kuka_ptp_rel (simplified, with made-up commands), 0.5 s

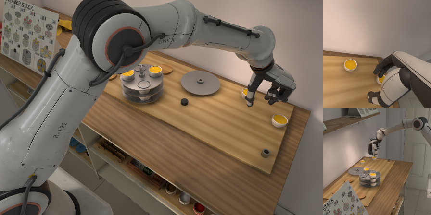R joints 23 38 76 -28 37 20, 764 -319 957, 0 1 -100, 77 -64 -1, 61, tips 22 25 177, 34 107 178, 9 107 178, -14 58 93, -30 56 85. Torso joints 505. Base. Camera 55 -348 1514, 60 39 -70, 55 -83 1

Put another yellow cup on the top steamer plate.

PTP_REL {A1 4.74, A2 10.93, A3 -14.86, A4 1.01, A5 4.51, A6 -3.99}
